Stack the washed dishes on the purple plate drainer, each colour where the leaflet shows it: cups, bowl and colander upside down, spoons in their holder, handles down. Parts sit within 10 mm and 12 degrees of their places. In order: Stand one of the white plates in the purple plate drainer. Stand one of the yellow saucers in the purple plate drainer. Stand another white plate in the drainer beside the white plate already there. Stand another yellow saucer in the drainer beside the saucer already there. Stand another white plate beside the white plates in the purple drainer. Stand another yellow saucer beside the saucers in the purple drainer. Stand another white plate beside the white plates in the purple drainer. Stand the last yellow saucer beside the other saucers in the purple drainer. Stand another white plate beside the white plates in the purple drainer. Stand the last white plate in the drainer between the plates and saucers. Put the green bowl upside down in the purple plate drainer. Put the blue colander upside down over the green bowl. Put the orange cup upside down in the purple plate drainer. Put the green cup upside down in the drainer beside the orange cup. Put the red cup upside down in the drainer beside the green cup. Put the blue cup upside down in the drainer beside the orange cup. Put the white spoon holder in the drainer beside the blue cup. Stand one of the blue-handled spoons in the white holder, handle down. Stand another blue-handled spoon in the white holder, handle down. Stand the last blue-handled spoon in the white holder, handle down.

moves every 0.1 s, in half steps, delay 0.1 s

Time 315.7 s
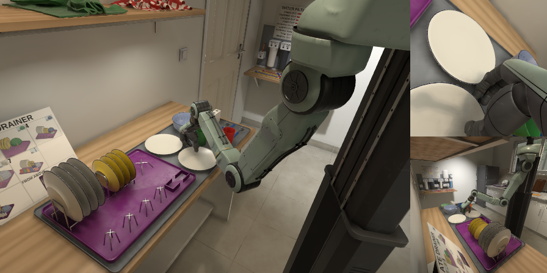C531 R501674506528596502438517576042t519526649i531587650m508587650r487548580e545636412

R517500477498498502500i500499500
R511500476497496504500
R500500482495490505500i500498500
R489500483491484506500
R482500486488480508500
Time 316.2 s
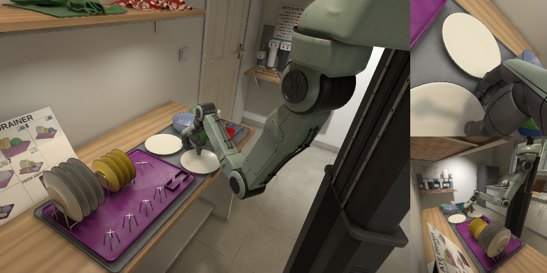C531 R503674500525597501433517572042t519526649i531587650m508587650r487548580e548638407

R480500486488478510500
R481500484488478510500
R482502480488478508500i500499499
R488502479489482506500
R496500481491486504500
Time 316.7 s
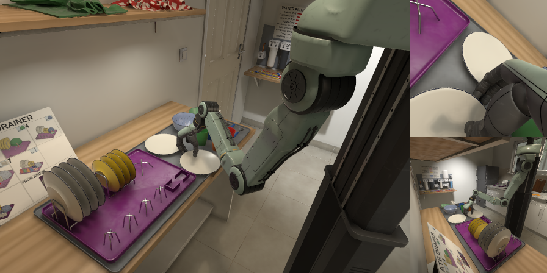C531 R498674495518598494418518554042t519526649i531586650m508587650r487548580e548637410

R509500486492492500500i500499500
R518500489493498496500
R520500492493500494500
R517500495495502495500
R508498500
